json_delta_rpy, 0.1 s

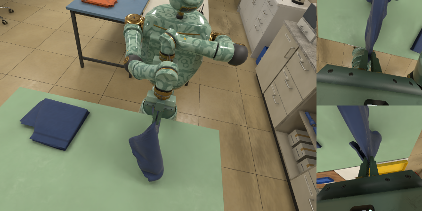R 622 -11 1125, 30 -2 -95, -1 100 -2, 6. L 393 -21 1138, 17 2 -98, 0 -100 -2, 10. Base. Camera 1115 -17 1756, -68 0 -74, -15 98 14

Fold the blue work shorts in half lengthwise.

{"right": {"position": {"x": -2.8, "y": 0.0, "z": -9.1}, "rotation": {"roll": 0.0, "pitch": 0.2, "yaw": 0.3}, "grip": 0.07}, "left": {"grip": 0.05}}
